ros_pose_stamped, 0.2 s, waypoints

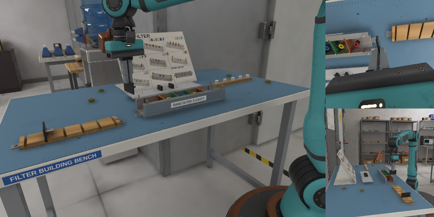R 284 570 139, 0 0 -100, -46 89 0, 4. Camera -412 554 295, 93 -13 -36, -15 -99 -4
pose: {position: {x: 0.2844, y: 0.5697, z: 0.1395}, orientation: {x: -0.236, y: 0.972, z: -0.002, w: 0.001}}
gripper: {position: 0.0039}

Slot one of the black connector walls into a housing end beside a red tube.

pose: {position: {x: 0.2901, y: 0.5587, z: 0.1461}, orientation: {x: -0.448, y: 0.894, z: -0.002, w: 0.001}}
gripper: {position: 0.0000}
